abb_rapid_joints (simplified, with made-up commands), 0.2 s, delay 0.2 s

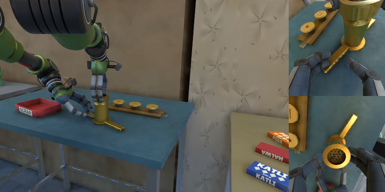R joints -53 6 82 -8 -49 -168, 383 163 112, 0 0 -100, -73 -69 0, 54, tips 0 -38 145, 12 33 146, -12 34 146. L joints 42 -13 77 38 -98 -24, 357 247 31, 64 -39 -66, -66 -72 -22, 30, tips 0 24 145, 12 -22 146, -12 -23 147. Torso joints 829. Base. Camera -1 -509 328, 65 71 -28, 74 -67 1
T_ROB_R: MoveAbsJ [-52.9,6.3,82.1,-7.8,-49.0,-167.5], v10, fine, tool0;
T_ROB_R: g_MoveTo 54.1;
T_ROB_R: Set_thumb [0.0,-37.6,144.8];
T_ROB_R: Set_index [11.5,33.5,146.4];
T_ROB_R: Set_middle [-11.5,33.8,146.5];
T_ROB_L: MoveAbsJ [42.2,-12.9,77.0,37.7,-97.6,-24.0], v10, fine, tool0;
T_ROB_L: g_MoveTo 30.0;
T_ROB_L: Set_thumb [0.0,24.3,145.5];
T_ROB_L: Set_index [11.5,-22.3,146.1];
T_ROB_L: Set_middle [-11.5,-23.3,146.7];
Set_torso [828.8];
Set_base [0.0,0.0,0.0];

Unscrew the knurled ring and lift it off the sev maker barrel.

T_ROB_R: MoveAbsJ [-53.0,5.9,84.8,-7.9,-51.3,-167.2], v60, fine, tool0;
T_ROB_R: g_MoveTo 39.0;
T_ROB_R: Set_thumb [0.0,-19.7,141.5];
T_ROB_R: Set_index [11.5,18.5,143.2];
T_ROB_R: Set_middle [-11.5,18.7,143.4];
T_ROB_L: MoveAbsJ [41.6,-13.6,79.4,38.1,-99.1,-20.6], v50, fine, tool0;
T_ROB_L: g_MoveTo 32.3;
T_ROB_L: Set_thumb [0.0,24.6,145.6];
T_ROB_L: Set_index [11.5,-22.7,146.2];
T_ROB_L: Set_middle [-11.5,-27.7,148.4];
Set_base [-0.1,0.1,0.0];
